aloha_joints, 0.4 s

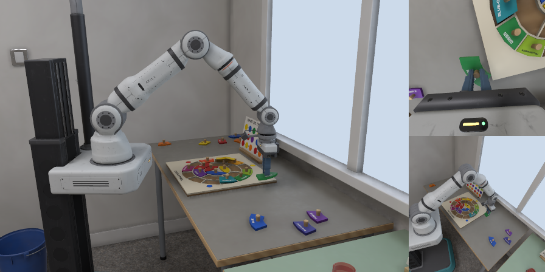R joints -8 47 94 0 40 -2, 637 77 74, 0 0 -100, -16 99 0, 13. Torso joints 483. Base. Camera 482 -1238 575, -6 96 -26, 100 6 -2
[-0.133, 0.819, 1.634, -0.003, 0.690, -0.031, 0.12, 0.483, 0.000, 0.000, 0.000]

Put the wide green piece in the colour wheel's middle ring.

[-0.303, 0.712, 1.878, -0.002, 0.558, -0.053, 0.00, 0.483, 0.000, 0.000, 0.000]
